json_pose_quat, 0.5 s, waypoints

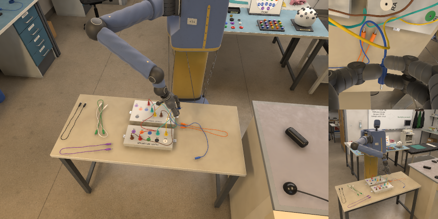R 676 -155 164, -20 41 -89, -98 -12 17, 2, tips 0 -13 158, 15 10 159, -15 12 159. Base. Camera 1591 -227 1249, -64 -1 -77, -1 100 0
{"arm": {"position": [0.676, -0.155, 0.164], "rotation": [0.083, -0.716, 0.658, 0.218], "gripper": 0.002, "thumb": [0.000, -0.013, 0.158], "index": [0.015, 0.010, 0.159], "middle": [-0.015, 0.012, 0.159]}, "base": [0.000, 0.000, 0.000]}

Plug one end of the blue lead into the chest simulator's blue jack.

{"arm": {"position": [0.647, -0.218, 0.163], "rotation": [0.004, -0.354, 0.858, 0.372], "gripper": 0.000, "thumb": [0.000, 0.008, 0.142], "index": [0.015, -0.007, 0.148], "middle": [-0.015, -0.007, 0.148]}, "base": [0.000, 0.000, -0.001]}
